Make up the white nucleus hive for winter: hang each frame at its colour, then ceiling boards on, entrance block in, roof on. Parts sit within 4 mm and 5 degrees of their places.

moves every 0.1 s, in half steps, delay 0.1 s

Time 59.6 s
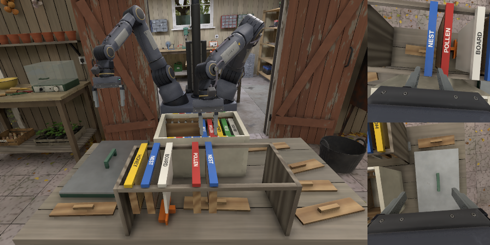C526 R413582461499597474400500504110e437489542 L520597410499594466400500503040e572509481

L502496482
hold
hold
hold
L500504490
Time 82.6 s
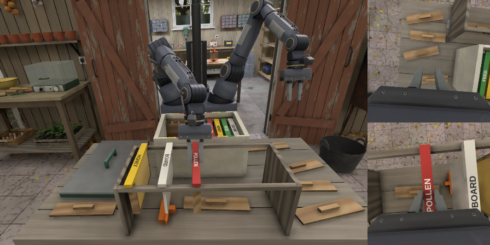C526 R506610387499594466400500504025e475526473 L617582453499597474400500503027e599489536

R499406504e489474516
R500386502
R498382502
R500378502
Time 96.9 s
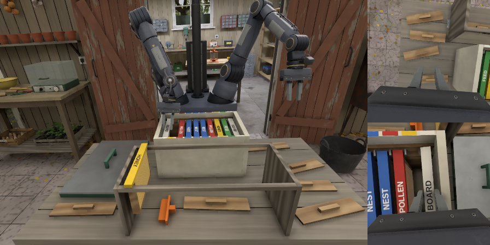C526 R475617466488593467401489503027e452494508 L617582453499597474400500503027e599489536

R498496502
R500492502
R500482502
R504468501498500500500
R508440502499498496500
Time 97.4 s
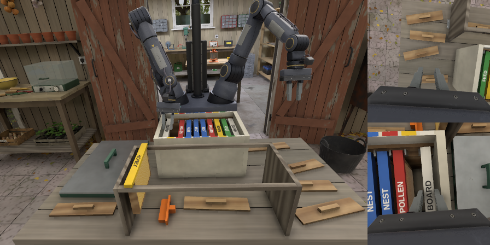C526 R475617466489594467401490504027e451494509 L617582453499597474400500503027e599489536

R512424502500498492513
R505426487500500488500
R499434467500500488500
R483454441500500490500
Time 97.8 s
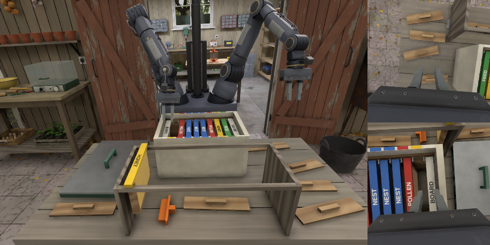C526 R477604465494594466400495503031e445490523 L617582453499597474400500503027e599489536

R473476421
R464492407
R458494397
R456496397
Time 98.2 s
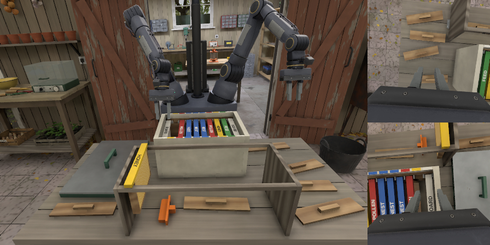C526 R472597449499594466400500503040e442491520 L617582453499597474400500503027e599489536

R456496395
R458498397498500500500
R458498397
R460496404
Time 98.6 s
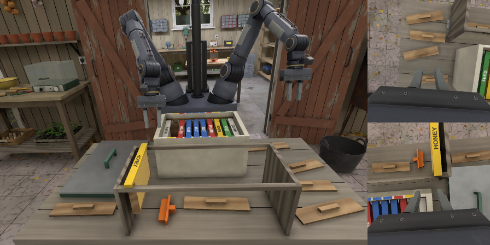C526 R465597431499594466400500503040e440498508 L617582453499597474400500503027e599489536

R465496419
R476496440
R485498464
R493498484
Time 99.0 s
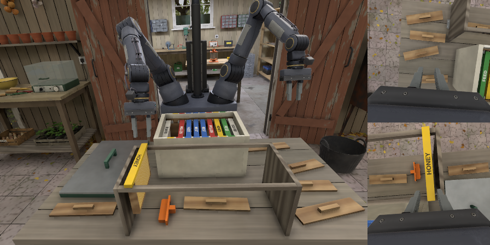C526 R457596410499594466400500503040e438505498 L617582453499597474400500503027e599489536

hold
hold
R500498502
R500498500
R500504490
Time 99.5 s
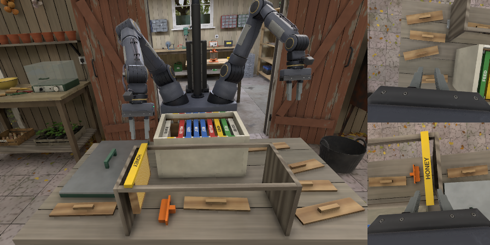C526 R456596408499594466400500503040e438506496 L617582453499597474400500503027e599489536

R499512475
R496524448
R496534428500502500492e505560438
R497544426
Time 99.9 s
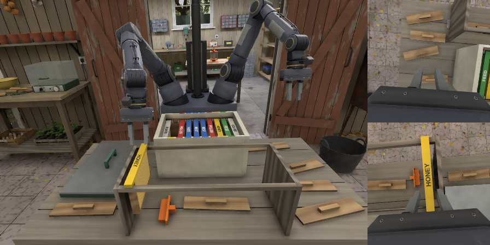C526 R456599403499594466400500503040e439510491 L617582453499597474400500503027e599489536

R496546440
R497538463
R497528485
R498516498
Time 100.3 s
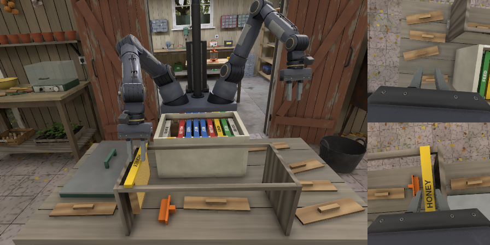C526 R455609389499594466400500504032e441522480 L617582453499597474400500503027e599489536

hold
hold
R500498502500500500468
hold
hold
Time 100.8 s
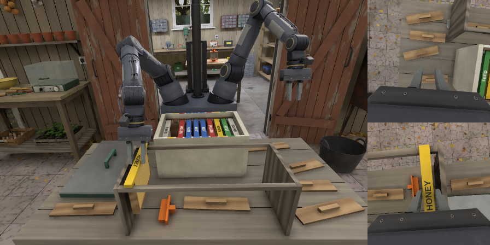C526 R455610389498594466400500504032e441523479 L617582453499597474400500503027e599489536

hold
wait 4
R500484502
R500466502
R500430500
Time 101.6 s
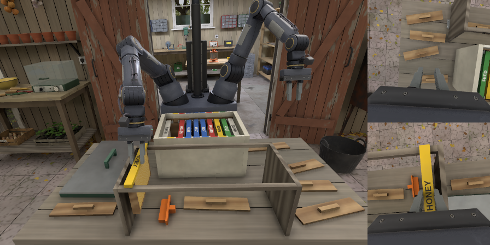C526 R455610389498594466400500504025e441523480 L617582453499597474400500503027e599489536

R500402500
R502376502
R502372502
R501374504
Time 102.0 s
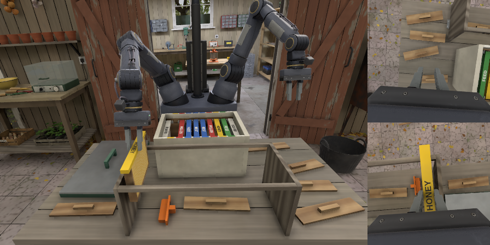C526 R455593389498594467400500504025e442517483 L617582453499597474400500503027e599489536

R502384509
R509408526
R517438548
R527466579
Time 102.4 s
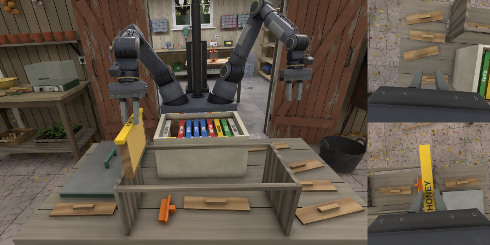C526 R456573390498594467400500504025e444511488 L617582453499597474400500503027e599489536

R535484601
R542496617e484446587
R542498617
R541500619
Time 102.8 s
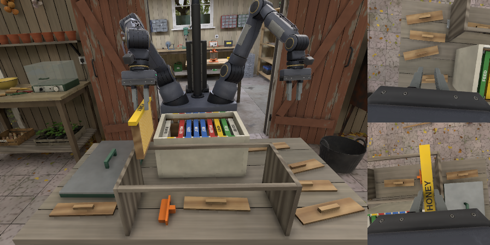C526 R463567409498594466400500504025e441499504 L617582453499597474400500503027e599489536

R542498617
R540498614
R542498615500498500500
R543498619
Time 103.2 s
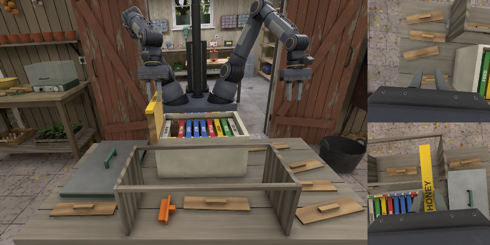C526 R471568433498594466400500504025e440492522 L617582453499597474400500503027e599489536

R542500615
R538510606
R534518595
R525518568
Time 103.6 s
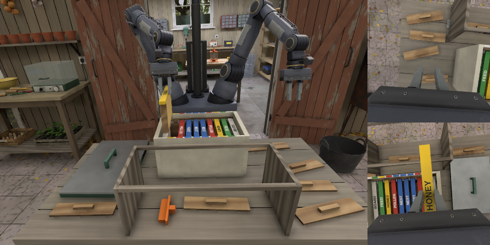C526 R479570456499594466400500503025e440488538 L617582453499597474400500503027e599489536

R514512544
R506506520
hold
hold
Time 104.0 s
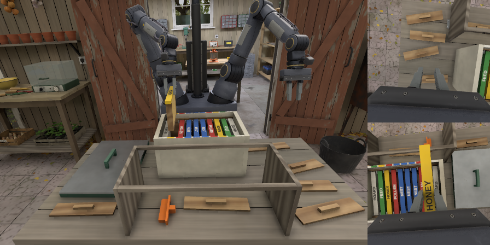C526 R483573466499594466400500503025e439488543 L617582453499597474400500503027e599489536

R500494502
R499496504
R499506504
R500524502
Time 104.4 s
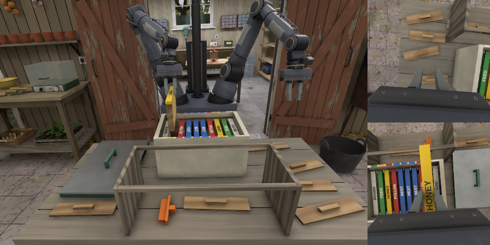C526 R483574466499594466400500503025e439488543 L617582453499597474400500503027e599489536

R500554502500502500500
R498580502
R497598504
R499606504
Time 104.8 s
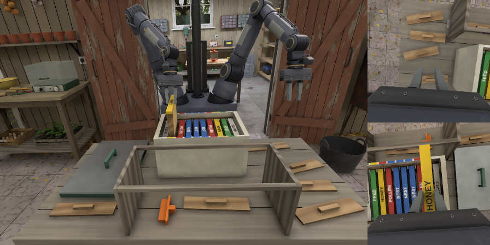C526 R483584465498594465400500504025e440488537 L617582453499597474400500503027e599489536

R499610506
R501608506
R501586506
R501566506e525524428
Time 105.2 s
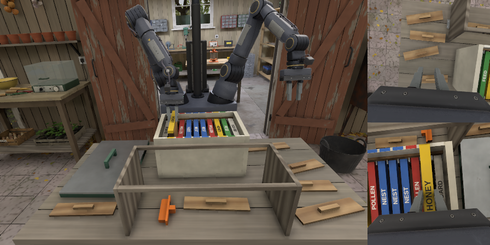C526 R483610465499594465400500504025e446491518 L617582453499597474400500503027e599489536

R499542504
R499532506
R499522504
R499516504
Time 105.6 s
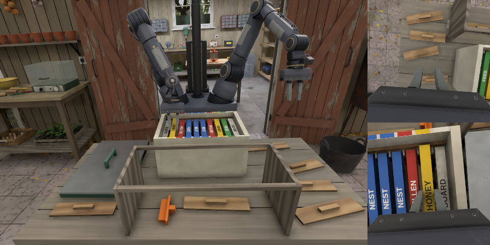C526 R483618466499594466400500504025e450495506 L617582453499597474400500503027e599489536

R499508504
R499500504
hold
hold
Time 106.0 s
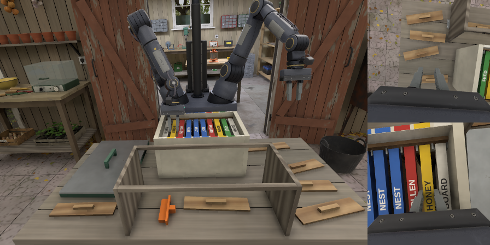C526 R483621466498594466400500504025e451497503 L617582453499597474400500503027e599489536

R498498502500500500510 L502512500502498500540
L504530499502496500540
L511558496504492501540
L515580495506490499540
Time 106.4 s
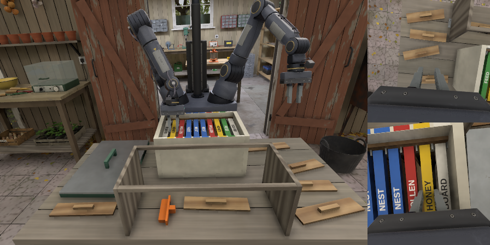C526 R483621466498594466400500504027e451497503 L618586453500597475400500501027e600490533

R499496504 L518602493510488500540
R499496504498500500496 L518610491510486500540e533540417
R499488504 L520614492510484500540
R499474504 L520612492510484500534
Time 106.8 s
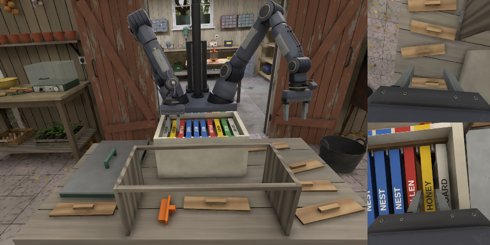C526 R483621466499594466400500504032e451497503 L622608450501598482400500492077e605495519

R498446502 L520610492508486500500
R496420501 L520612492508486502500
R485414501 L518604493508486502500
R467418499502500498500 L516592493508486502500
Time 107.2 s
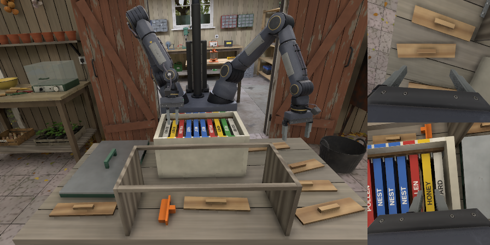C526 R483611466499594465400500504028e447492514 L625628449502599488401500483104e612507501

R439434498504500499500 L511566494506490501500
R413450497 L507542497504494501500
R399466496504500501500 L502518500
R391470494504500501500 L500504502
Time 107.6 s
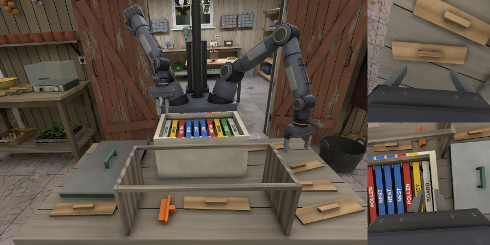C526 R472597465499594467400501504028e439489533 L628644447501600493403499476104e615519491

R389472496506500501500
R393472496
R391472494504498501500
R391472494504498501500
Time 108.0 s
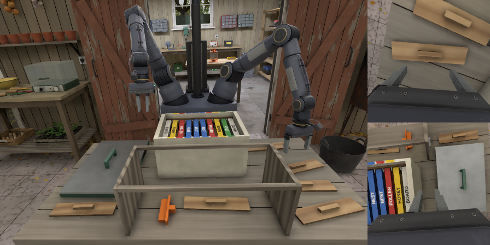C526 R450591463499595470400500505028e438489543 L628644447501600493403500476104e615519491

R389472494504498501500
R393472495504500501500
R399474496
R413478497502500500500
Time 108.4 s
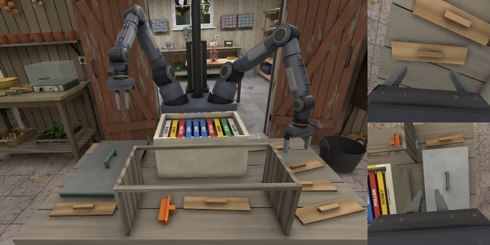C526 R425585461499596473400501504028e438489544 L628644447501600493403500476104e615519491

R435484497
R459490500502500500500
R481494502
hold
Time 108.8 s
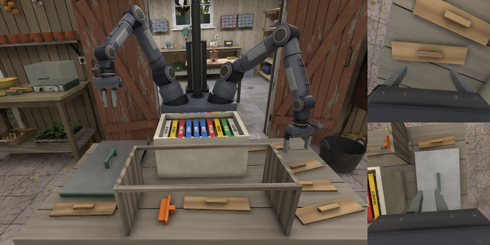C526 R413582461500597474400501504028e437489542 L628644447501600493403500476104e615519491

R500498502
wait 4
R502500500
hold
hold
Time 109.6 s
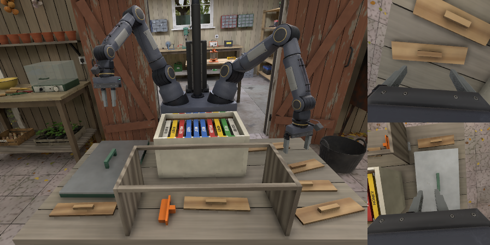C526 R413582461499597474400500504028e437489542 L628644447501600493403500476104e615519491

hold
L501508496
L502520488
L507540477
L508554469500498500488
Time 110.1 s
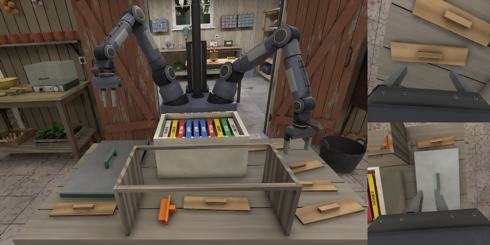C526 R413582461499597474400500504028e437489542 L628646446501600493403500476104e615521489

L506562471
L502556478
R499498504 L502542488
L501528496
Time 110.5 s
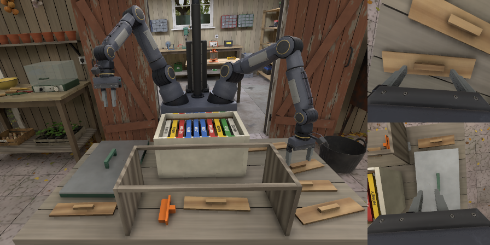C526 R413582460499597474400500504028e437489542 L630658440501600494403500475097e617532483

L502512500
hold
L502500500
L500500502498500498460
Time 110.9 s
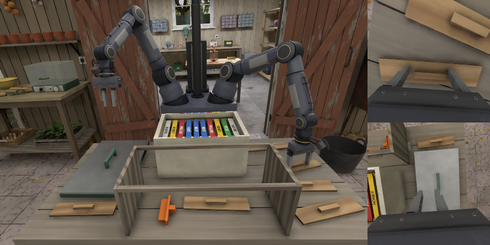C526 R413582461499597474400500504028e437489542 L630662440501600493403499475092e617536481

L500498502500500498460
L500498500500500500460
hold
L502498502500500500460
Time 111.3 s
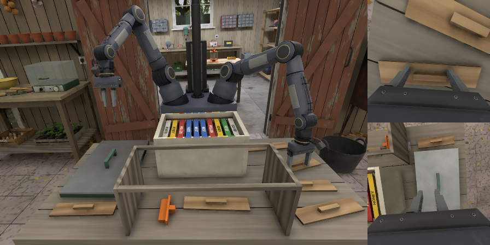C526 R413582461499597474400500504028e437489542 L630662440502600493403500475081e617536481

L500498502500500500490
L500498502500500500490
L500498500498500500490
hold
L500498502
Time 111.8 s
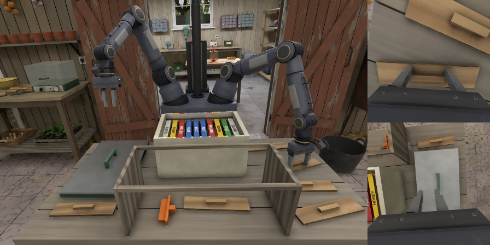C526 R413582461499597474400500504028e437489542 L630662439502600493403500475079e617536481

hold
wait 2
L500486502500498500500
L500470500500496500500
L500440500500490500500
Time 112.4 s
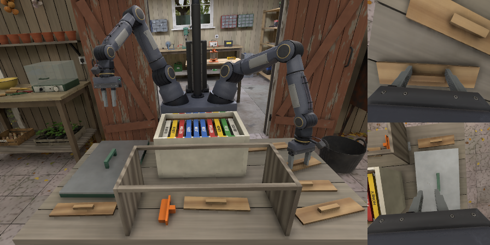C526 R413582461499597474400500504028e437489542 L630661440502600493403500474079e617535481

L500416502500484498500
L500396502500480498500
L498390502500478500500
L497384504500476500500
